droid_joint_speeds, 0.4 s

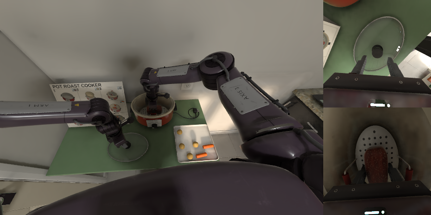R joints 91 7 -119 65 -63 12 69, 554 -50 86, 0 0 -100, -99 14 0, 54. L joints 100 39 -124 121 -62 -7 99, 366 152 105, 0 0 -100, -93 -36 0, 56. Torso joints 854. Base. Head -12 54. Camera 129 -14 696, 57 -12 -81, -21 -98 0

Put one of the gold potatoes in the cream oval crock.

[0.02, 0.01, 0.01, 0.02, -0.01, 0.00, 0.00, 0.37, 0.00, 0.00, 0.00, 0.00, 0.00, 0.00, 0.00, 0.49, 0.000, 0.000, 0.000, 0.000, 0.00, 0.00]
